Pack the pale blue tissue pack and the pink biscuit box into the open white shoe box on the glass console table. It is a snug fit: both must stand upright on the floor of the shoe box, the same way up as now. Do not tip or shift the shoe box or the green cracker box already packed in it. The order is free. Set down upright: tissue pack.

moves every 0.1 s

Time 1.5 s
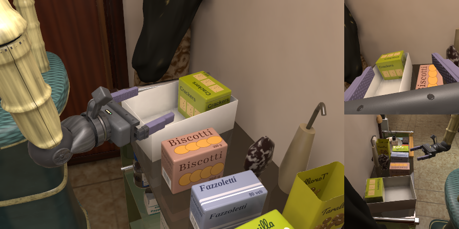C537 R491596390571507570570507429110e435516346

R500500500500500500474
R502500499498498499500
R504500498495496497500
R507501497492493495500
R510501495490491493500
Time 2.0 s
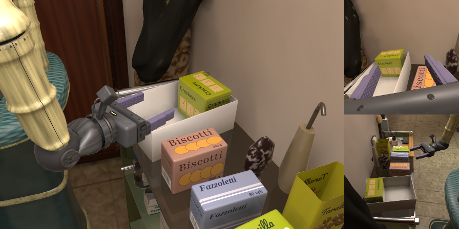C537 R494597389566509575575497434084e436516346

R511501494488489492500
R510502494487488492500
R510502495487488492500
R510502495487489492500
R510502495487489491500
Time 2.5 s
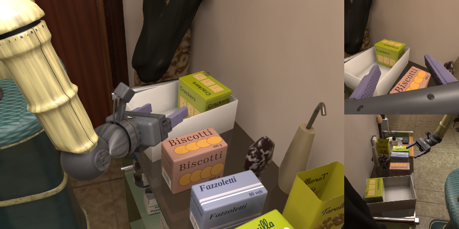C537 R500598386550518584585471456084e438516348

R509502495487489491500
R509502494488489492500
R509502495487488492500
R509503495487488492500
R508503494487489492500
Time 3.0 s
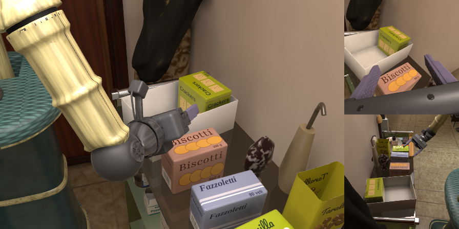C537 R504599383535532588585450484084e441517351

R508503494487489492500e508501508
R508503494487489491500e508501509
R509503495488489492500
R509503494488489492500
R508503494487488492500
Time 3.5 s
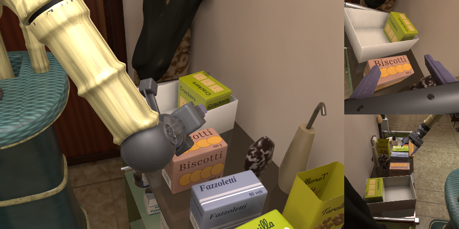C537 R509601380523547585576436515084e445518354

R508504494487488492500
R509504494487489491500
R509504494487489491500
R508504493487489492500
R509504493487489492500
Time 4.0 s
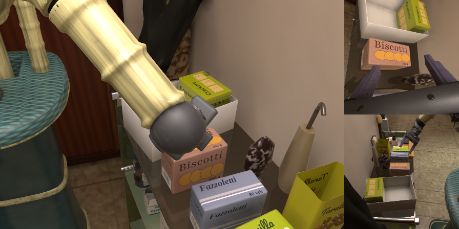C537 R514604376515564576558433545084e448519358

R509505493487488492500
R509505493487488492500
R509505493487489492500
R509505493487489491500
R509505493487489491500
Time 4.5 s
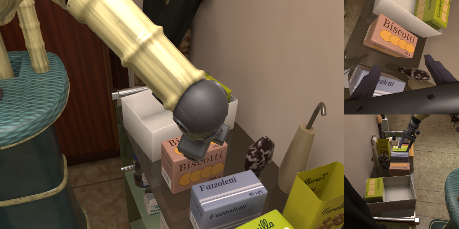C537 R519607373512578562535439571084e451519362

R509505493487489492500
R509505493487488492500
R510505492487488492500
R510506491487489492500
R510507491487489491500e504499511
